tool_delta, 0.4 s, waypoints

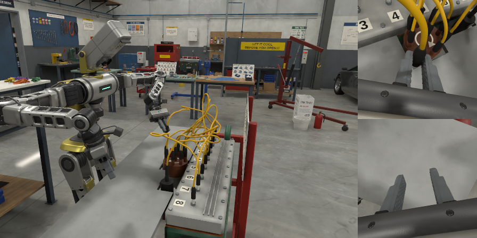R -229 434 800, 32 94 11, 32 0 -95, 40. L -62 453 1317, 47 68 -57, -77 0 -64, 16. Base. Camera 610, 0 28 96, 100 -2 0

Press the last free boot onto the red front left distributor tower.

R500500500 L492513541487514511484 B500500500
